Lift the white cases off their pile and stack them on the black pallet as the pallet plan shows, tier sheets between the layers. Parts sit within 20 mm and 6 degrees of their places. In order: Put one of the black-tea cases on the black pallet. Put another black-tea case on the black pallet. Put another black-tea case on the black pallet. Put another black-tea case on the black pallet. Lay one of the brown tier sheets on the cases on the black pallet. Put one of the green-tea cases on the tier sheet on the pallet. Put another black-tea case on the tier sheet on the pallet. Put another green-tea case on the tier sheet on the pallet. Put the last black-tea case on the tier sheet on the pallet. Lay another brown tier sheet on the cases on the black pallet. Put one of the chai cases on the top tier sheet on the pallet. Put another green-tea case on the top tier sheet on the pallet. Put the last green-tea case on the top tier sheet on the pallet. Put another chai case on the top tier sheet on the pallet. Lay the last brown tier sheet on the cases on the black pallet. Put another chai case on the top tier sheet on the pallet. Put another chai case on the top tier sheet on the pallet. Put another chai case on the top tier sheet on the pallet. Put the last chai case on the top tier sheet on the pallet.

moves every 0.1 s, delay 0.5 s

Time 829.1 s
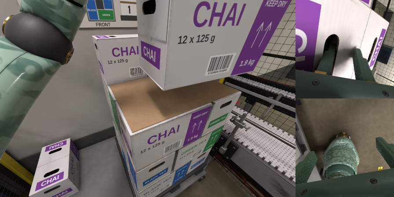C534 R619567223500600500554501416110e599497155 L533488338561565546562425523033e454509306 E517533

L504500499
hold
hold
hold
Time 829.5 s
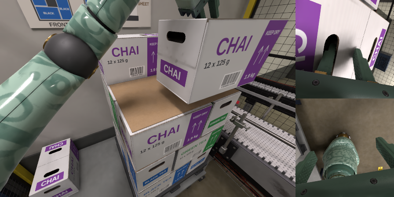C534 R619567223500600500554501416110e599497155 L548503345557565550560425528032e465516307 E517533

L498493498502499497500
hold
L498495500
L497498504
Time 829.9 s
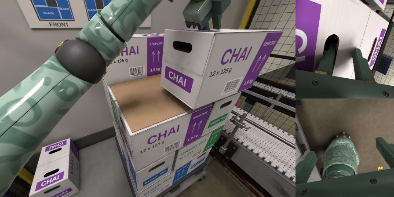C534 R619567223499600500554501416110e599497155 L552507347555566550560426531032e468518307 E517533

L496503509
L495506510501499497500
L496507506
L497506501
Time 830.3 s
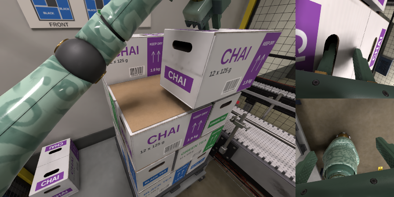C534 R619567223499600500554501416110e599497155 L552507347555567551560427531032e468517307 E517533

L498504498
L499502497
L499500497
hold
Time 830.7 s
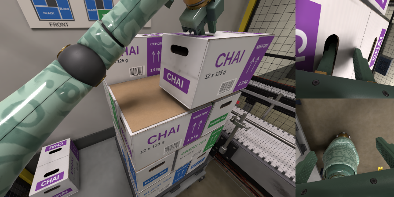C534 R619567223499600500554501416110e599497155 L551511351555566551560426531032e467521308 E517533

hold
hold
L500503499499500503510
L498503499497501506506
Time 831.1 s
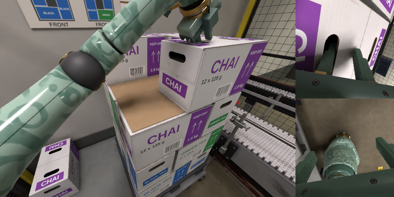C534 R619567223499600500554501416110e599497155 L551515353555566551559426532032e465524310 E517533

L496503498496501508500
L495501497495500510500
L491495493493500514500
L487487488493500515500
L485476484495500510500
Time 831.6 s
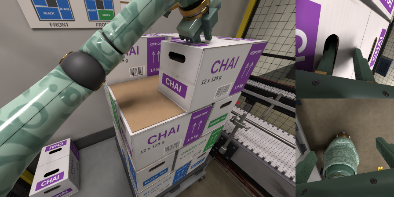C533 R619567223499600500554501416110e599497155 L551515353555566551559426532033e466523309 E517533

L483469482
L473472482500497501500
L462482483500494500500
L452495484500492500500
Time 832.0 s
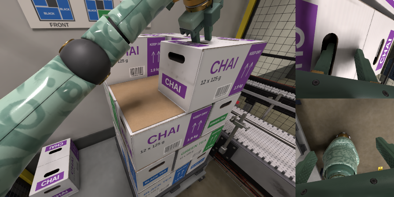C533 R619567223500600500554501416110e599497155 L549515352543579544571440538038e472516305 E517533

L447506486500490500500
L447516488499489501500
L449523490499489501500
L451529492499489501500
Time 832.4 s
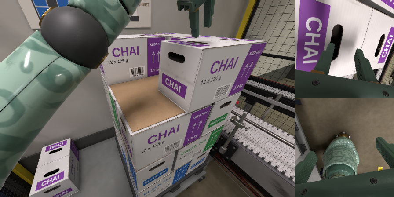C533 R619567223499600500554501416110e599497155 L541504345536584541575448541038e472506300 E517533

L452533493499489501500
L454534494498489501500
L455535495498488501500
L456537495499488501500
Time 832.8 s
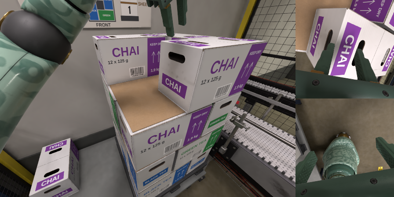C533 R619567223499600501554501416110e599497155 L520505339530583547568447550038e449507307 E517533

L456539495499489501500
L457540496499489501500e461523492
L458540497499489501500e463524490
L460541497499489501500e465524487
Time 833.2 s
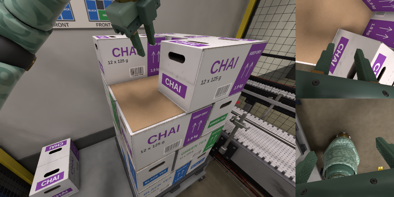C533 R619567223499600501554501416110e599497155 L502516336523583551561447559038e427512307 E517533

L461542498499489500500e467525485
L462542498499489500500e469525483
L463543499499489501500e471525482
L466545500500490501500e474526481
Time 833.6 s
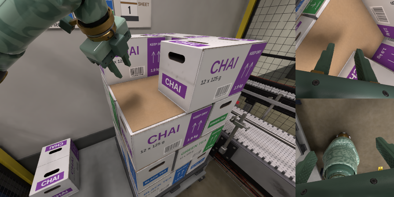C533 R619567223499600501554501416110e599497155 L481534334513583554549447569038e409520304 E517533

L469547501500490500500
L471547502500490500500
L472547503499491501500
L475548504500491501500
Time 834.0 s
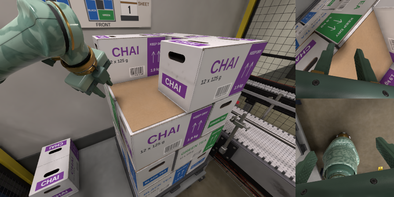C533 R619567223499600501554501416110e599497155 L466549333506583555538447576038e394531298 E517533

L476549504500491500500
L477550504500491500500
L479550505500491500500
L480551506500492500500
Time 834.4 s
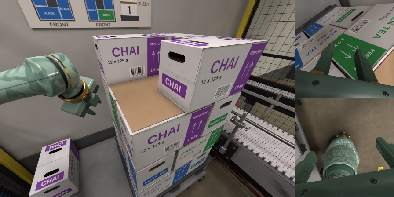C533 R619567223499600501554501416110e599497155 L451571334496583555525447581038e384542289 E517533

L480551506501492500500
L480551506501492500500
L482551506500492500500
L482551507500492500500
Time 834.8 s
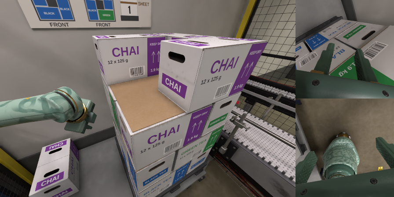C533 R619567223499600501554501416110e599497155 L441590335489584554516448584038e378548282 E517533

L482551508500492500500
L482551508500493499500e508513507
L483551508501493499503
L483550509501493500500
